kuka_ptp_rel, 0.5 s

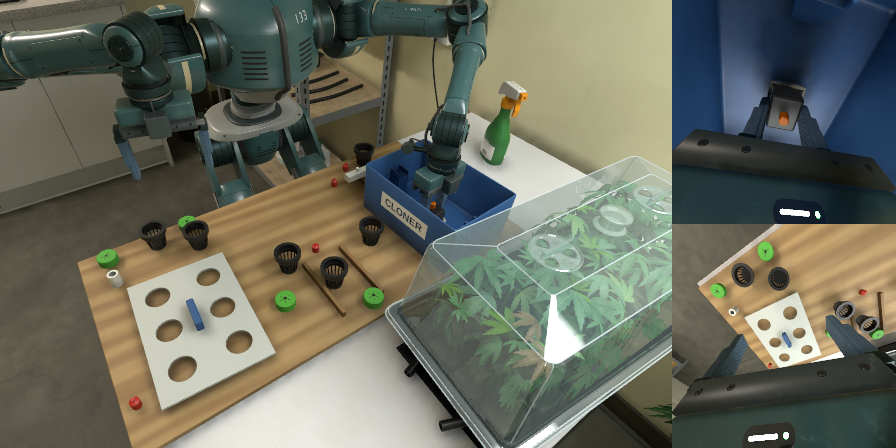R joints 134 73 -112 119 -70 101 -121, 352 -320 260, 0 0 -100, 23 97 0, 110. L joints 100 32 -119 87 -79 68 -125, 508 176 49, -2 1 -100, -9 100 1, 39. Torso joints 297. Base. Camera 1003 -400 681, -61 39 -68, 53 85 1

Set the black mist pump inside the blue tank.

R: PTP_REL {A1 -0.03, A2 -0.07, A3 -0.01, A4 -0.08, A5 0.01, A6 -0.02, A7 -0.02}
L: PTP_REL {A1 -0.67, A2 -0.14, A3 -0.17, A4 -0.20, A5 -0.42, A6 -0.57, A7 0.09}
L: GRIP(29.9)
